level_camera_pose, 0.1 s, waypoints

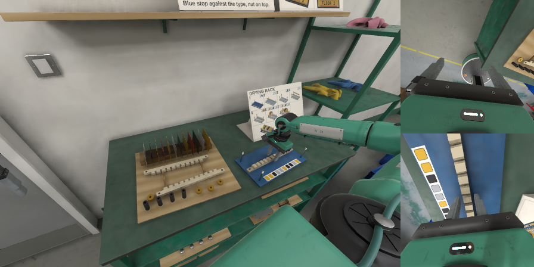R 372 582 550, 0 100 0, -48 0 88, 34. L -508 359 186, 0 100 0, 85 0 53, 110. Base. Head -32 38. Camera 623, 0 62 78, 100 0 0
R593646388500600500452500588034 L373590296500600500585500553110 B500500500 E500500

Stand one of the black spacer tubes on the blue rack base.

R591641386499600499452500588034 E505500
